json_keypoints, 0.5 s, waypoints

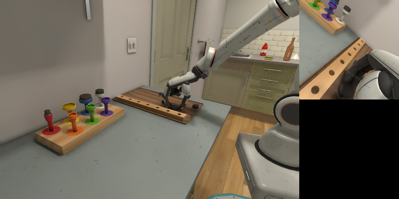R 476 -197 886, 4 0 -100, 99 -11 4, 36, tips 22 38 176, 34 96 178, 9 96 178, -14 57 92, -30 56 83. Base. Camera 405 593 1248, 24 -89 -39, -96 -27 3
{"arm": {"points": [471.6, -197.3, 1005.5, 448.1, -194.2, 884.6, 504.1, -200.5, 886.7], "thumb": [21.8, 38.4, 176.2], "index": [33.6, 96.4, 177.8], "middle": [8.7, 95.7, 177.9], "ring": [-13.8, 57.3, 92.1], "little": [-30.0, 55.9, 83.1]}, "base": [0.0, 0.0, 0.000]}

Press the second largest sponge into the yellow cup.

{"arm": {"points": [490.9, -172.5, 1040.9, 475.7, -170.3, 920.2, 515.1, -174.7, 921.7], "thumb": [21.8, 52.5, 173.1], "index": [32.6, 90.4, 176.3], "middle": [8.5, 87.8, 174.9], "ring": [-13.7, 57.5, 84.3], "little": [-29.2, 57.5, 76.7]}, "base": [-0.1, 0.0, 0.000]}
